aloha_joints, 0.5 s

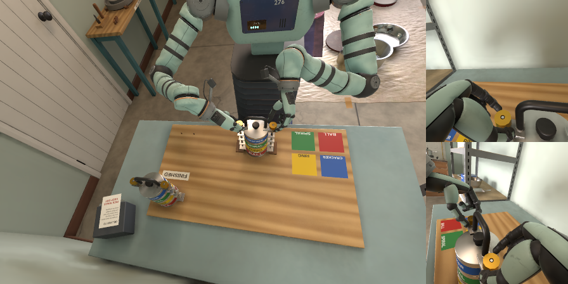R joints 46 44 -29 106 110 -82 42, 453 -74 183, -39 42 -82, 73 68 0, 18, tips 13 18 104, 12 61 105, 6 36 62. L joints 46 27 -45 130 58 -136 162, 450 41 183, 33 -48 -81, -82 -57 0, 17, tips 13 -19 104, 14 -60 105, 6 -37 61. Torso joints 258. Base. Camera 835 16 775, -44 -25 -86, -17 97 -19
[0.802, 0.467, -0.788, 2.275, 1.012, -2.380, 2.829, 0.21, 0.013, -0.019, 0.104, 0.014, -0.060, 0.105, 0.006, -0.037, 0.061, 0.810, 0.775, -0.512, 1.841, 1.923, -1.427, 0.726, 0.23, 0.013, 0.018, 0.104, 0.012, 0.061, 0.105, 0.006, 0.036, 0.062, 0.258, 0.000, 0.000, 0.000]

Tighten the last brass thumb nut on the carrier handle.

[0.762, 0.422, -0.744, 2.274, 0.979, -2.380, 2.749, 0.13, 0.013, -0.022, 0.104, 0.013, -0.057, 0.105, 0.005, -0.037, 0.063, 0.806, 0.779, -0.509, 1.847, 1.917, -1.423, 0.734, 0.13, 0.013, 0.023, 0.104, 0.013, 0.055, 0.105, 0.006, 0.036, 0.063, 0.257, 0.000, 0.000, 0.000]
